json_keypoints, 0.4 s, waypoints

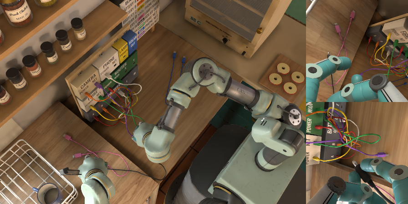R 444 115 244, 57 -29 -77, -68 36 -64, 18, tips 0 28 101, 15 6 146, -7 0 143. L 485 337 298, 58 -26 -77, 70 -32 64, 28, tips 0 -29 102, 16 -9 146, -16 -10 147. Base. Camera 148 435 1333, 27 -36 -89, -77 -64 2
{"right": {"points": [374.7, 150.3, 336.2, 456.5, 108.6, 256.6, 430.7, 122.2, 232.1], "thumb": [0.0, 27.6, 101.1], "index": [15.4, 5.7, 146.3], "middle": [-7.2, 0.2, 143.2]}, "left": {"points": [414.9, 369.0, 390.2, 501.8, 329.7, 313.3, 467.8, 345.0, 282.4], "thumb": [0.0, -28.7, 102.2], "index": [16.5, -9.1, 146.5], "middle": [-16.4, -9.7, 146.5]}, "base": [0.0, 0.0, 0.000]}

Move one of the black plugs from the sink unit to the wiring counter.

{"right": {"points": [334.4, 100.2, 377.5, 379.7, 26.8, 293.3, 370.2, 42.0, 278.2], "index": [4.9, 2.8, 141.3], "middle": [3.1, 0.4, 138.5]}, "left": {"points": [415.2, 368.9, 390.1, 502.0, 329.7, 313.2, 468.2, 345.0, 282.4], "thumb": [0.0, -28.6, 101.7], "index": [16.8, -9.2, 146.6], "middle": [-16.3, -9.1, 146.8]}, "base": [0.1, 0.0, 0.000]}
